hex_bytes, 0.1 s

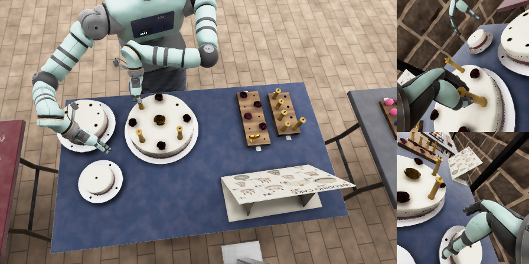R -339 923 340, 7 99 11, 85 -1 -53, 81, tips 13 -10 103, 18 89 104, 3 90 105. L -214 950 560, 0 100 0, -12 0 99, 12, tips 13 -25 104, 18 -49 105, 3 -51 105. Base. Camera 1117, 4 92 39, 100 -5 0

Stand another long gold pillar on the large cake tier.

800800800800800800000800800800800800800800800800800800800800800800FFF7F186A82B80A7C48247F57D3815800800800
